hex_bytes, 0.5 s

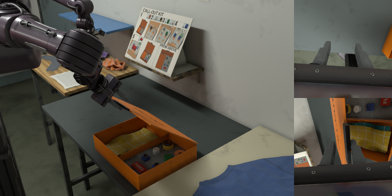R -128 580 1113, 51 77 37, -63 63 -46, 31. L -311 574 1529, 1 100 0, 59 0 -81, 50. Base. Camera 1646, -2 45 89, 100 6 0

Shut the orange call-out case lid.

80AB5B90C8957FB81FB978008008008008008008AD800800800
